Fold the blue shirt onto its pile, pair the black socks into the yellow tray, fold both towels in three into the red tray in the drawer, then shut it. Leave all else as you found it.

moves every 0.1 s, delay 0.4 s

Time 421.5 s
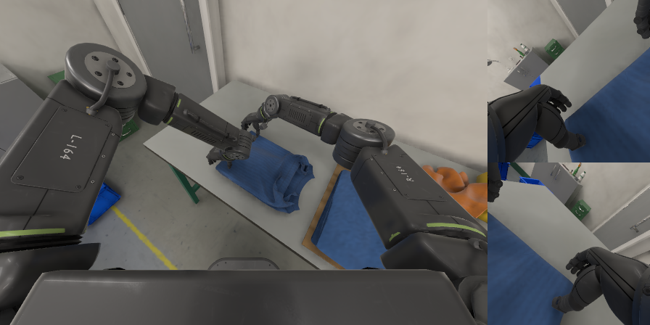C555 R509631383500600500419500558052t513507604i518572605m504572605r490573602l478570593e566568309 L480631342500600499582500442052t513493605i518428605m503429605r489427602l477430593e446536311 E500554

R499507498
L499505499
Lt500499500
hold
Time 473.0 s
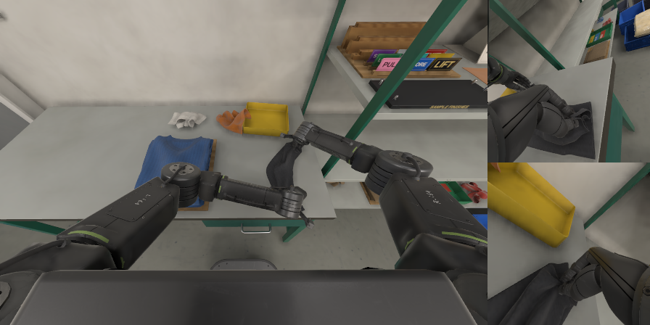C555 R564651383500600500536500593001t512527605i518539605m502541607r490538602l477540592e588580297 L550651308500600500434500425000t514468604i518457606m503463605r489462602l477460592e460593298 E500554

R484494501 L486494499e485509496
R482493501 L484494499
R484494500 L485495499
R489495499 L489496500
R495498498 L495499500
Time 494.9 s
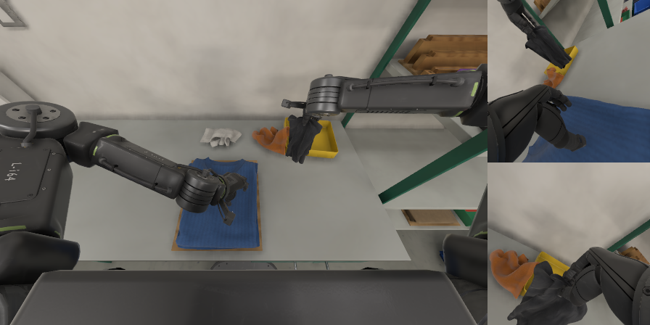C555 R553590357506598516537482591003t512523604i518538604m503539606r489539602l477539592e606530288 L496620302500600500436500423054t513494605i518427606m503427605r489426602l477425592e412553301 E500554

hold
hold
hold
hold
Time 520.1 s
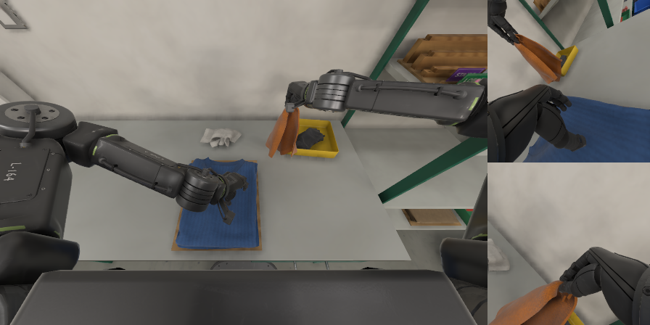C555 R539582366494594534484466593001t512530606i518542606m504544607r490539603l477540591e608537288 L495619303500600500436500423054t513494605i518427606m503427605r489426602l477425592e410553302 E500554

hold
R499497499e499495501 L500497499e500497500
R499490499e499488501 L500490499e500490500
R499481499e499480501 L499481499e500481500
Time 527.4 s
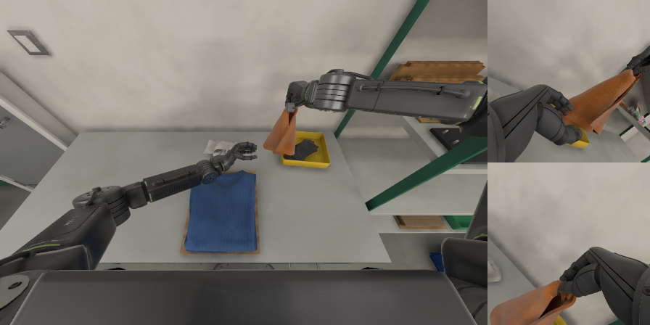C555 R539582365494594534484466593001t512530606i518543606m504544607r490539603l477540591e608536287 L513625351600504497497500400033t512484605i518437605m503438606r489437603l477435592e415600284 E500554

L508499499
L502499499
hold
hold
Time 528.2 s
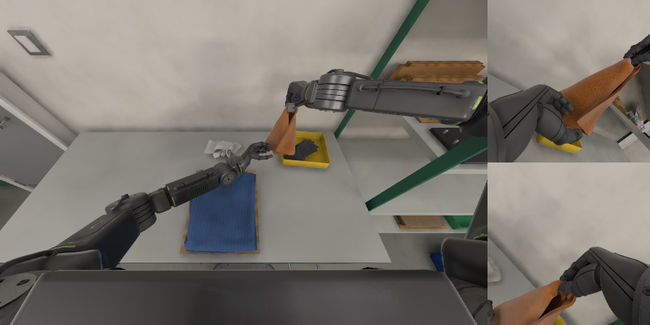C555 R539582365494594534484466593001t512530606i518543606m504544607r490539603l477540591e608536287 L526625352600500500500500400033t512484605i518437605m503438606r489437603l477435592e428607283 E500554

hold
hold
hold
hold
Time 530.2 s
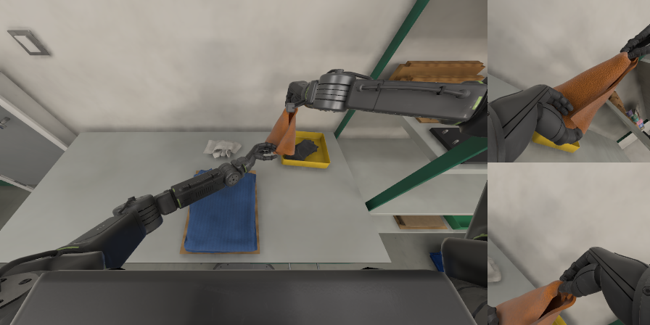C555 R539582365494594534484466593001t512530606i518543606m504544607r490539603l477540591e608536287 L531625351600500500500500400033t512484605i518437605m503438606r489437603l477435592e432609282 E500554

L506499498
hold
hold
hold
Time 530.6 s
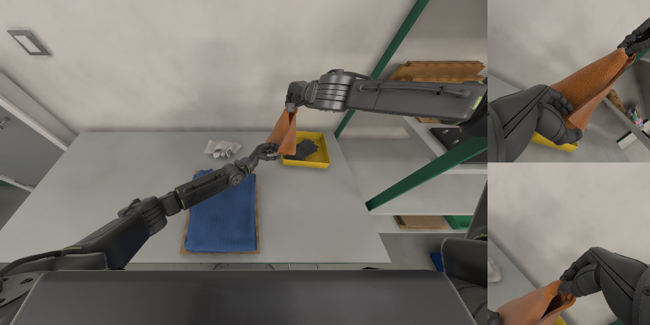C555 R539582365494594534484466593001t512530606i518543606m504544607r490539603l477540591e608536287 L534625350600500500500500400033t512484605i518437605m503438606r489437603l477435592e434610282 E500554

hold
hold
L500499498
L501498498
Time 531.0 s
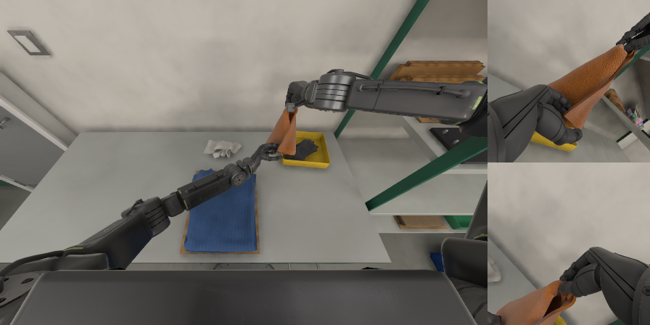C555 R539582365494594534484466593001t512530606i518543606m504544607r490539603l477540591e608536287 L536625350600500500500500400033t512484605i518437605m503438606r489437603l477435592e436611282 E500554

L503498498
L505497498
L505498497
L505497497
L505498497
L504497498
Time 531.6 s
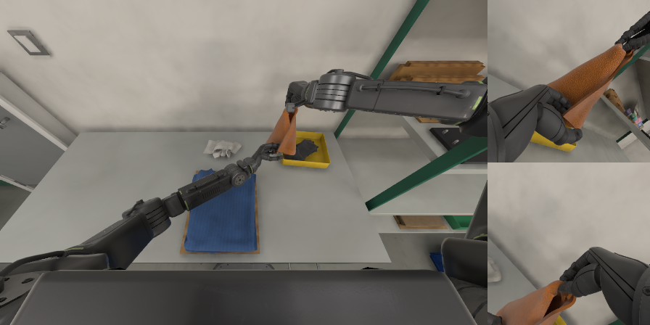C555 R539582365494594534484466593001t512530606i518543606m504544607r490539603l477540591e608536287 L537625350600500500500500400033t512484605i518437605m503438606r489437603l477435592e436611281 E500554

L502498498
hold
hold
hold
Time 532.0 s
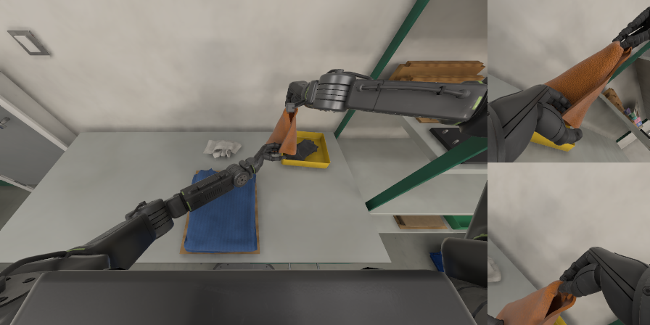C555 R539582365494594534484466593001t512530606i518543606m504544607r490539603l477540591e608536287 L539624350600500500500500400033t512484605i518437605m503438606r489437603l477435592e438612281 E500554

Lt500498500i500502500m500502500r500503500
Lt500494500i500505500m500506500r500506500l500504500
hold
Lt500495500i500505500m500506500r500506500l500504500
Lt500495500i500505500m500506500r500506500l500504500
Lt500496500i500505500m500506500r500506500l500505500
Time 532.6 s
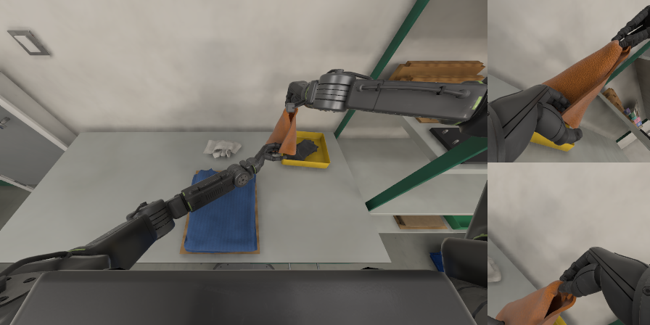C555 R539582365494594534484466593001t512530606i518543606m504544607r490539603l477540591e608536287 L539624349600500500500500400032t512483605i518438605m503439606r489438603l477435592e439612280 E500554

Lt500496500i500505500m500506500r500506499l500505500
Lt500495500i500505500m500506500r500506499l500506500
Lt500495500i500505500m500506500r500506500l500506500
Lt500495500i500505500m500506500r500505500l501506500
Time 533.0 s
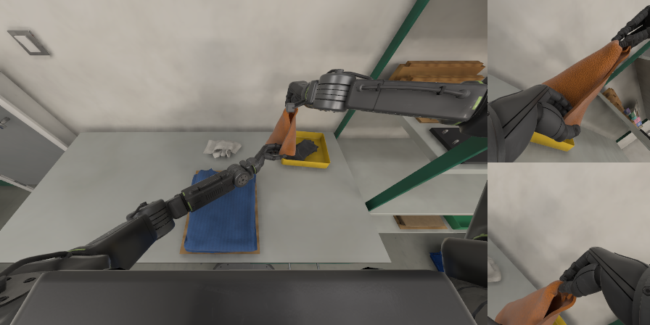C555 R539582365494594534484466593001t512530606i518543606m504544607r490539603l477540591e608536287 L539624349600500500500500400018t512476605i518445605m503446606r489446603l476441592e439612280 E500554

Lt500495500i500506500m500506500r500505500l501506500
Lt500495500i500506500m500506499r500506500l500506500
Lt500494499i500506499m500506499r500505500l500506500
Lt500492499i500507498r501505500l500506500
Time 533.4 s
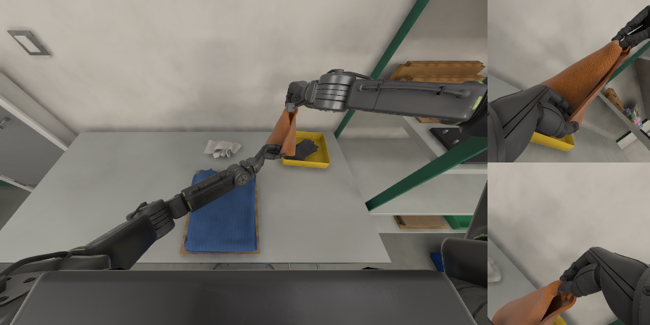C555 R539582365494594534484466593001t512530606i518543606m504544607r490539603l477540591e608536287 L539624349600500500500500400006t513471605i518451605m503454606r489453602l476448592e439612280 E500554

Lt500496499i500508498m500505499l500506499
Li500506499
Lt501483495i499508497m501506497r500501500
Lt503470487i498514494m501509495
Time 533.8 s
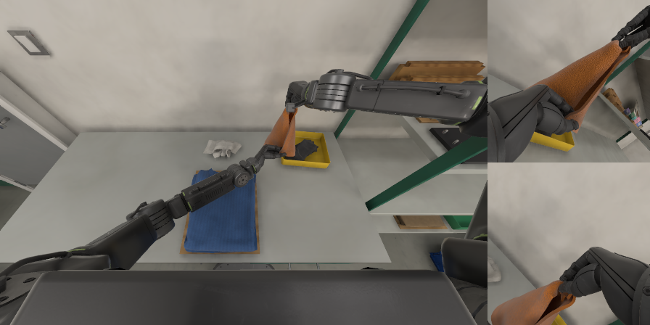C555 R539582365494594534484466593001t512530606i518543606m504544607r490539603l477540591e608536287 L539624349600500500500500400001t512470606i518454606m503458607r489459602l477455592e439612280 E500554

Lt505459478i497519490m502512492
Lt505459478i496520490m502512493
hold
hold
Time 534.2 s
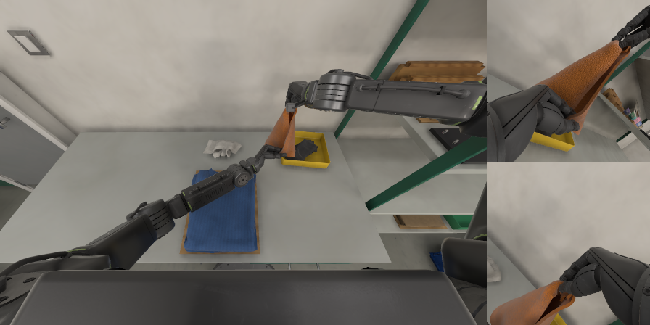C555 R539582365494594534484466593001t512530606i518543606m504544607r490539603l477540591e608536287 L539624349600500500500500400001t512471606i519457606m503459607r490462602l476460591e439612280 E500554

hold
hold
hold
hold
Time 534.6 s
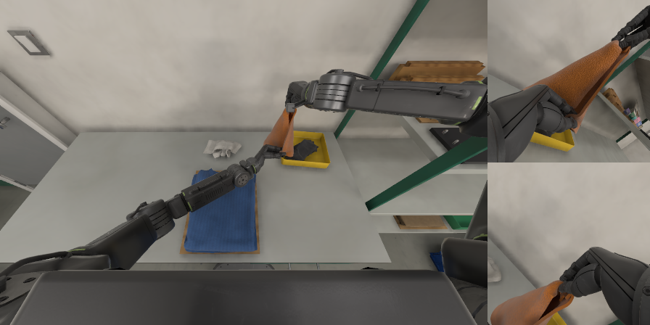C555 R539582365494594534484466593001t512530606i518542606m504544607r490539603l477540591e608536287 L539624349600500500500500400000t511467605i519456606m503460606r490462602l476460591e439612280 E500554

hold
hold
hold
hold
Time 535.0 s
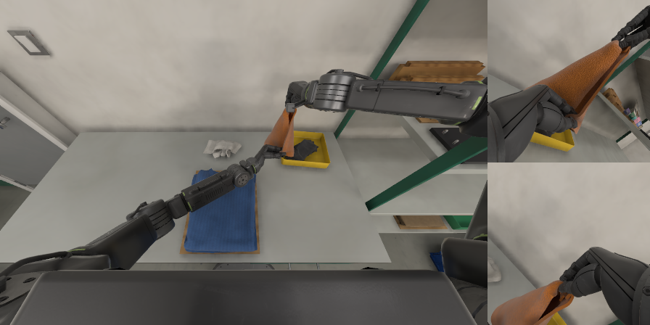C555 R539582365494594534484466593001t512530606i518542606m504544607r490539603l477540591e608536287 L539624349600500500500500400000t511467605i519456606m503460606r490462602l476460591e439612280 E500554

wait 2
R499499498500501500500 L494498497500500502500
R499499498499503500500 L489498495500500504500
R500499497499506500500 L482496492500500507500
R500499497499508500500 L476494490500500509500
R500499496499509500500 L473492489500500511500
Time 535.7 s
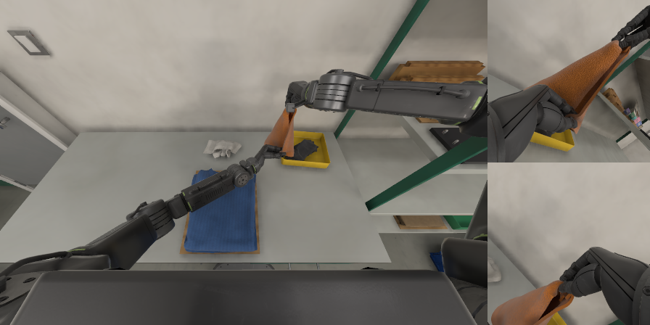C555 R539582365494594534484466593001t512530606i518542606m504544607r490539603l477540591e608536287 L539624349600500500500500400000t511467605i519456606m503460606r490462602l476460591e439612280 E500554

R500499497498509500500 L471492491500500512500
R500499497498510500500 L472491493500500512500
R500500497498510501500 L473490496501499512500
R500500496498509502500 L473488498501498512500
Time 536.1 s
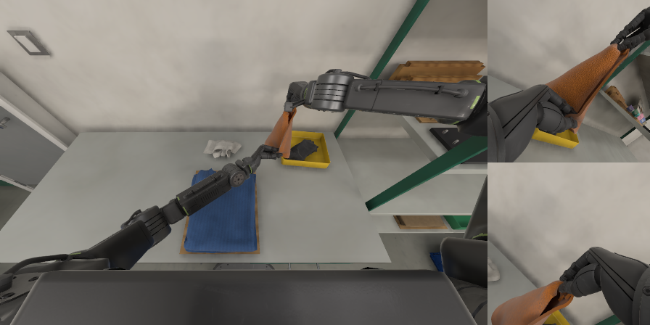C555 R539582364495594533488467594001t512530606i518542606m504544607r490539603l477540591e607536288 L536623348600506500500500400000t511467605i519456606m503460606r490462602l476460591e435615275 E500554

R501499496499509504500 L474486499501496513500
R501499496499509505500 L474484499501495514500
R501499496499509505500 L474482500501495514500
R501500496499509505500 L474480501501495514500
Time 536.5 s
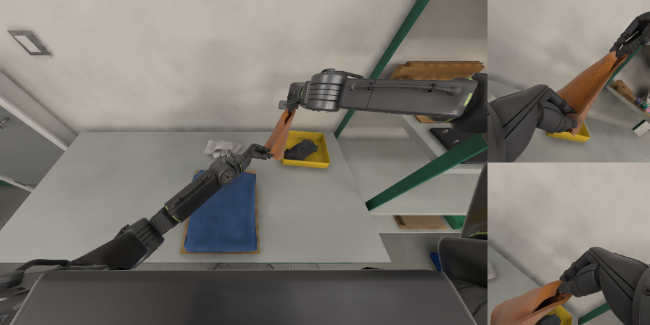C555 R539582364499595531500469595001t512530606i518542606m504544607r490539603l477540591e605535290 L525621346598521500501500400000t511467605i519456606m503460606r490462602l476460591e431618268 E500554

R500500496499509504500 L475480501501496514500
R500500496499509504500 L477479501501496514500
R500499496499509505500e496497503 L478478502501496514500
R501499495499509505500e496495502 L480477502501496514500
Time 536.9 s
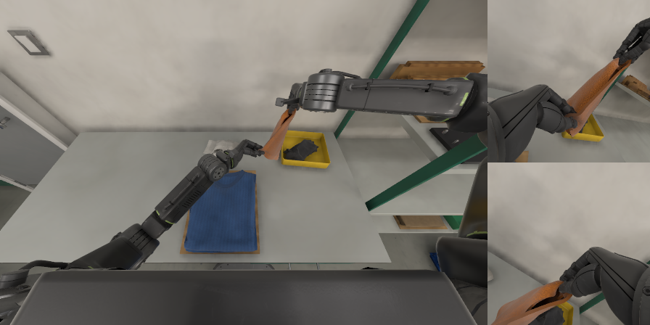C555 R540582363497595530512471595001t512530606i518542606m504544607r490539603l477540591e605536291 L517616346593537505505501400000t512467605i519456606m503460606r490462602l476460591e429619265 E500554

R501499495499509505500e496493502 L482478502501496514500
R501500495499508504500e495492502 L484477503501496514500
R501500496500508504500e495493502 L485476504501496514500
R501500496500508504500e495493502 L485475505502497515500e494482526
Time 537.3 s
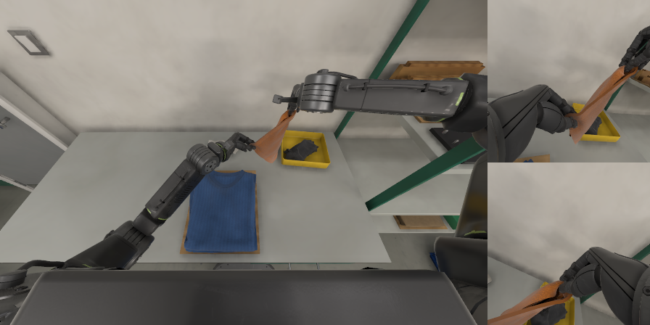C555 R540583362495596529522472594001t511530606i518542606m504544607r490539603l477540591e604536292 L509611347586549510509503400000t512466605i519456606m503460606r490462602l476460591e425617267 E500554

R501500496500509504500e495493502 L486474506502497515500e494479527
R501500496500509504500e495493502 L487473507501497515500e492473530
R500500496500508504500e495493502 L488473508501497515500e490468533
R501500496500508504500e495493502 L489472508501497515500e488462535
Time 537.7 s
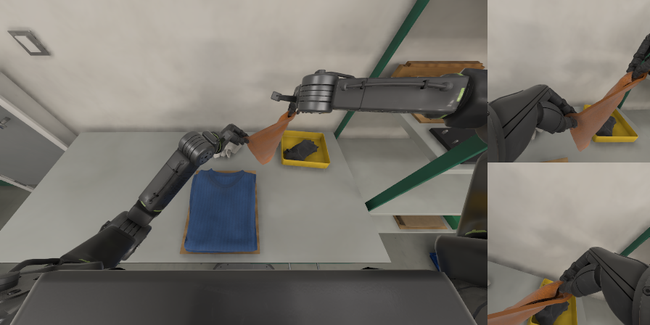C555 R540583361492595529534475591001t511530606i518542606m504544607r490539603l477540591e603534292 L503603349575564515514506401000t512466605i519456606m503460606r490462602l476460591e424613273 E500554

R501500496500508504500e495492502 L490472509501497514500e484453535
R501499496500507504500e495492501 L492475508501498512500e481449532
R501500496500506503500e495492501 L493480506501498510500e481450526
L494487503e486464516
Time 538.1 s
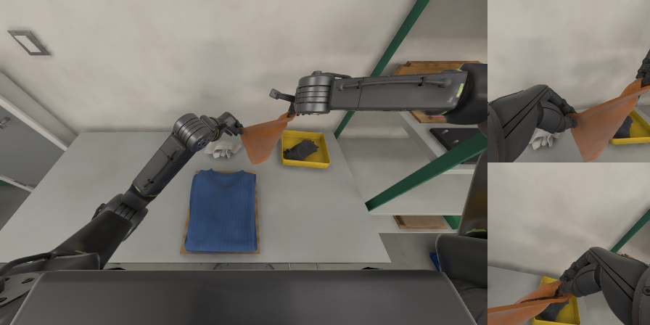C555 R540583360491595530544477587001t511530606i518542606m504544607r490539603l477540591e601531293 L498595351562576518516511402000t512466605i519456606m503460606r490462602l476460591e421605283 E500554

L496493501
hold
hold
hold
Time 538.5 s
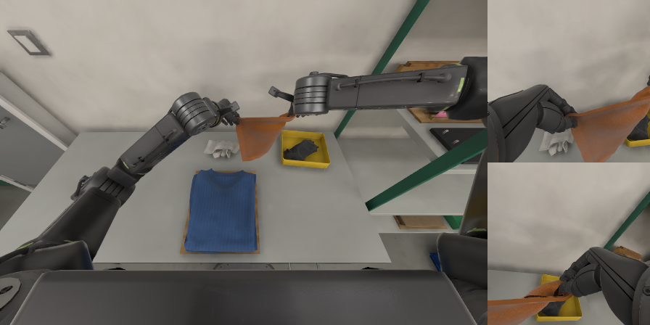C555 R540583359489594531551479583001t512530606i518542605m504544607r490539603l477540591e600529293 L496588354551583521517514402000t512466605i519456606m503460606r490462602l476460591e416589293 E500554

hold
hold
hold
hold
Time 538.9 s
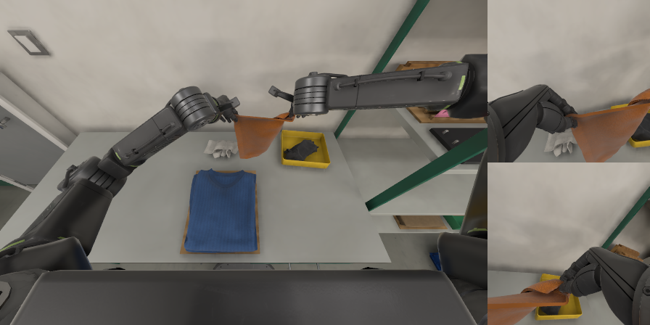C555 R541584358489594531554480582000t512531606i518542606m504544607r490539603l477540591e599528293 L494586355548585522517515403000t512466605i519456606m503460606r490462602l476460591e414584295 E500554

hold
hold
hold
hold
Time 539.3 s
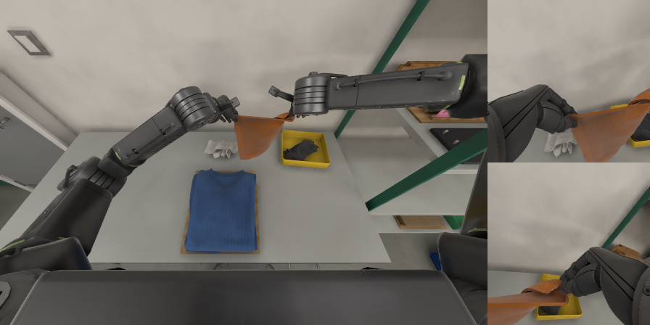C555 R541584358489594531554480582000t512531606i518542606m504544607r490539603l477540591e599528293 L494586355548585522517515403000t512466605i519456606m503460606r490462602l476460591e414584295 E500554

hold
hold
B499499500
B496493500
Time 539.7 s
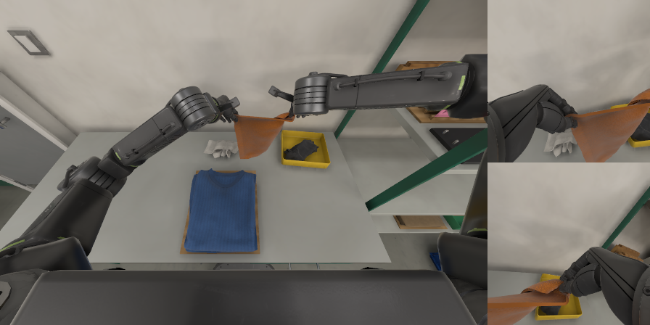C555 R541584358489594531554480582000t512531606i518542606m504544607r490539603l477540591e599528293 L494586355548585522517515403000t512466605i519456606m503460606r490462602l476460591e414584295 E500554

B489483500
B482471500
B476461500
B471454500
L504498498500500501500 B467449500
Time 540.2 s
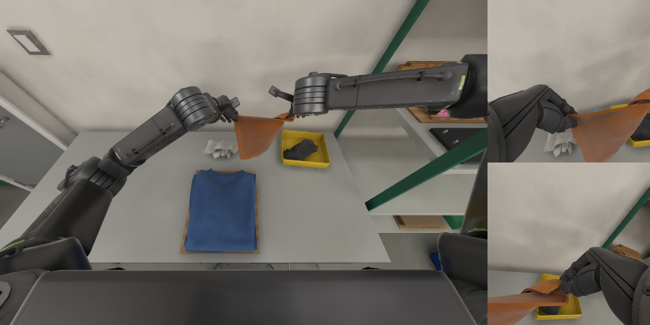C555 R541584358489594531553480582000t512531606i518542606m504544607r490539603l477540591e600528292 L495586355548585521517515403000t512466605i519456606m503460606r490462602l476460591e415584295 E500554

B466447500
B467448500
L498500500 B470452500
B474458500
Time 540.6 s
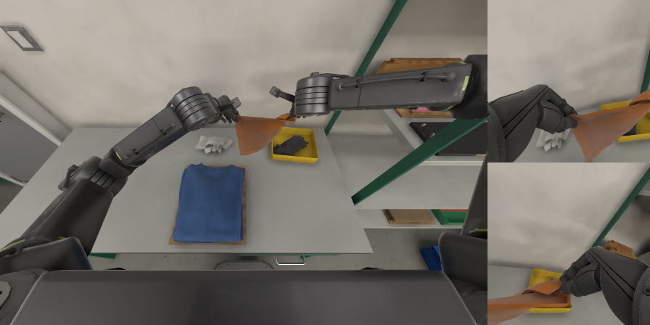C555 R542583358489594531554480582000t512531606i518542606m504544607r490539603l477540591e604528290 L495586354548585522517515403000t512466605i519456606m503460606r490462602l476460591e418584293 E500554

B479466500
B485476500
B492487500
hold
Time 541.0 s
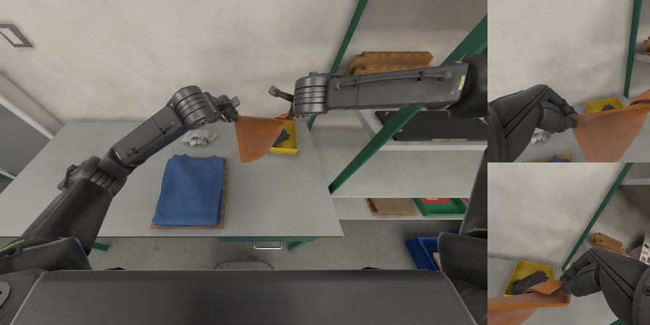C555 R541583359488594531554480582000t512531606i518542606m504544607r490539603l477540591e599528294 L494585355547586522517515403000t512466605i519456606m503460606r490462602l476460591e413584296 E500554

hold
hold
hold
hold
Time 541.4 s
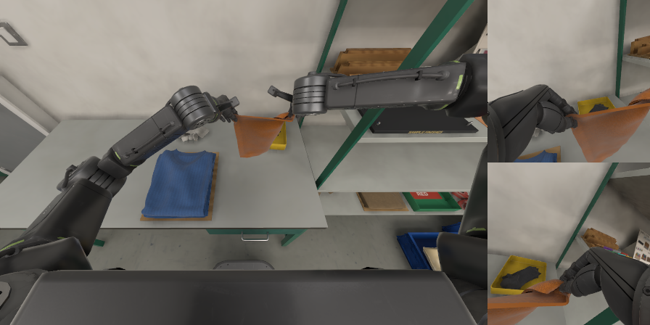C555 R540584359488594531554480582000t512531606i518542606m504544607r490539603l477540591e597528294 L494585355547586522517515403000t512466605i519456606m503460606r490462602l476460591e412584296 E500554

hold
hold
R500505500501499502500 L502500501500500502500e501493505
R501511500502498504500e505504498 L506499501500501504500e502484510
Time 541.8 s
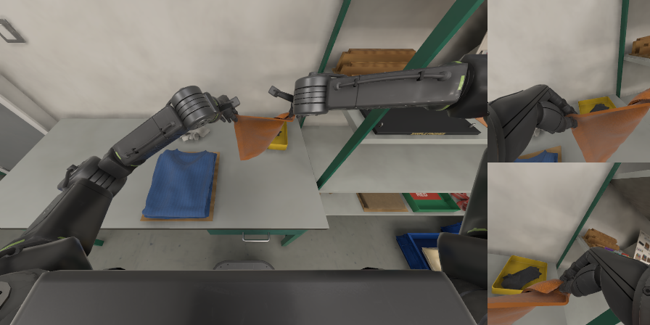C555 R541584358489594531553480582000t512531606i518542606m504544607r490539603l477540591e600528292 L495586355548585521517515403000t512466605i519456606m503460606r490462602l476460591e415584295 E500554

R505520500503496506500e511510495 L513498502500502507500e504472516
R509525499504495508500e515517493 L519497502500503510500e508463520
R510530498505495510500e519524491 L521497502499503511500e512458522
R510531499505495511500e520527490 L522496503499503512500e515458521
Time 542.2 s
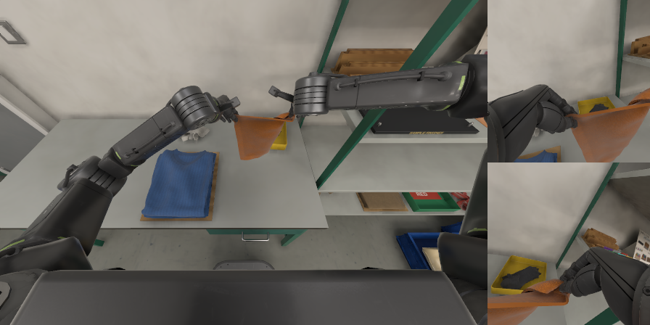C555 R541584359488594531553480582000t512531606i518542606m504544607r490539603l477540591e599528293 L495586355547586521517515403000t512466605i519456606m503460606r490462602l476460591e414584296 E500554

R509532499505494512500e519528489 L521496503499503512500e520458520
R508532499505494511500e518528488 L521496503500503512500e522460517
R509532499505494511500e516528488 L521497503500503512500e524463515
R509531499505494511500e514527488 L520497503500503511500e525468512
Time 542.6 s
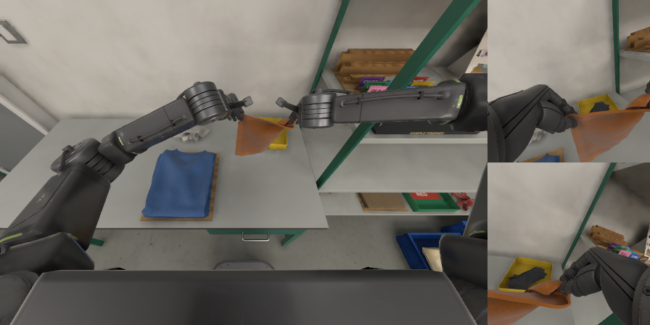C555 R543592359479592534551481584000t512531606i518542606m504544607r490539603l477540591e604533291 L500585356539590520513516402000t512466605i519456606m503460606r490462602l476460591e416573302 E500554

R508527499505495509500e511523490 L517497502500503510500e522473509
R506521499504496507500 L513497501500502508500e518481506
R503512498 L507497500e513487504
R500505498501499502500
